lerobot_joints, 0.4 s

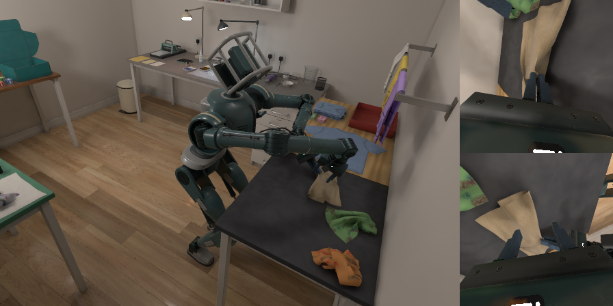R joints 107 5 -116 59 -41 82 136, 502 12 868, -29 22 -93, -95 1 30, 62. L joints 82 49 -101 130 24 -66 3, 475 114 808, 74 -22 -63, -65 0 -76, 5. Torso joints 252. Base. Camera 576 -1010 1592, -39 73 -57, 86 50 6
{"right_j1.pos": 107.0, "right_j2.pos": 5.2, "right_j3.pos": -116.0, "right_j4.pos": 59.3, "right_j5.pos": -41.1, "right_j6.pos": 81.8, "right_j7.pos": 136.3, "right_grip.pos": 56, "left_j1.pos": 82.5, "left_j2.pos": 49.0, "left_j3.pos": -101.2, "left_j4.pos": 130.4, "left_j5.pos": 24.1, "left_j6.pos": -66.2, "left_j7.pos": 3.4, "left_grip.pos": 4, "t1.pos": 252.0, "forward.pos": 0.0, "left.pos": 0.0, "turn_left.pos": 0.0}

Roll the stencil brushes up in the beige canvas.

{"right_j1.pos": 107.3, "right_j2.pos": 5.2, "right_j3.pos": -115.9, "right_j4.pos": 59.3, "right_j5.pos": -41.0, "right_j6.pos": 82.1, "right_j7.pos": 136.4, "right_grip.pos": 56, "left_j1.pos": 77.6, "left_j2.pos": 49.1, "left_j3.pos": -105.3, "left_j4.pos": 134.0, "left_j5.pos": 1.5, "left_j6.pos": -70.9, "left_j7.pos": 10.4, "left_grip.pos": 4, "t1.pos": 249.4, "forward.pos": -0.1, "left.pos": 0.0, "turn_left.pos": 0.0}
